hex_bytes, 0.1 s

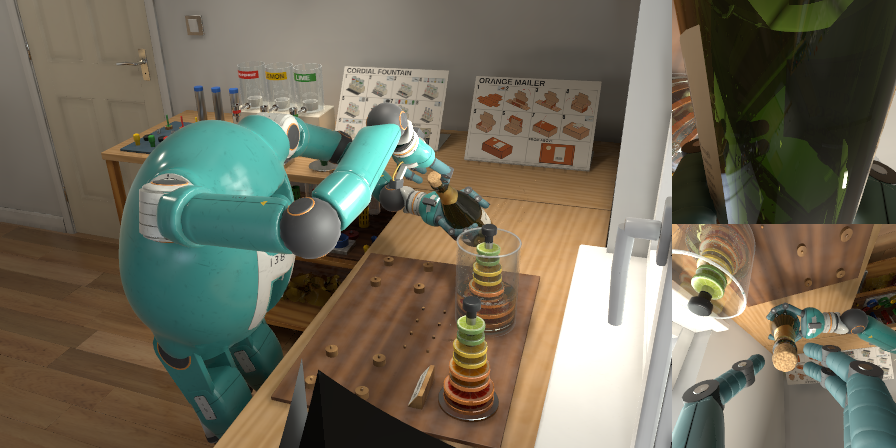R 169 544 1304, 43 71 57, -80 0 60, 42, tips 0 -30 146, 12 29 147, -12 29 146. L 292 700 1408, 80 1 -60, 43 -71 56, 43, tips 0 36 143, 12 -25 142, -12 -24 142. Base. Camera 880, -3 44 90, 100 6 0

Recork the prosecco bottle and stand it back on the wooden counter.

82580C752800800800AB88008008008008008008008008008458307BA800800800C62800800800800800800800800800800800800
